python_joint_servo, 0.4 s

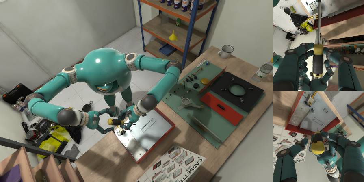R joints 133 53 -79 80 -43 71 74, 509 47 271, -7 63 -78, -95 20 24, 56, tips 0 -37 145, 12 35 146, -12 36 147. L joints 117 76 -72 95 -42 67 47, 510 93 230, 0 -72 -70, 100 3 -3, 19, tips 0 18 144, 12 -18 146, -12 -18 146. Torso joints 411. Base. Camera 820 223 972, -56 -1 -83, 17 98 -13
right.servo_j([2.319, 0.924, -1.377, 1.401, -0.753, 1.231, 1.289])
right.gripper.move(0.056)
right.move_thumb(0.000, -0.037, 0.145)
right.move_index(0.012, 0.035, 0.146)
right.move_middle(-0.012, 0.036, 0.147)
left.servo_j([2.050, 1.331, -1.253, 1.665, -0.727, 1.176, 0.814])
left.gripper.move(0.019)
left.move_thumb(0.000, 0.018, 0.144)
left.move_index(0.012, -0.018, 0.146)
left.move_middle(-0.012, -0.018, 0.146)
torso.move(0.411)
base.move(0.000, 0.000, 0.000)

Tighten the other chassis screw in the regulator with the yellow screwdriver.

right.servo_j([2.321, 0.911, -1.351, 1.389, -0.787, 1.252, 1.031])
right.move_index(0.012, 0.036, 0.146)
left.servo_j([2.055, 1.333, -1.251, 1.664, -0.727, 1.179, 0.816])
left.gripper.move(0.004)
left.move_thumb(0.000, -0.010, 0.129)
left.move_index(0.012, 0.007, 0.135)
left.move_middle(-0.012, 0.005, 0.136)
torso.move(0.409)
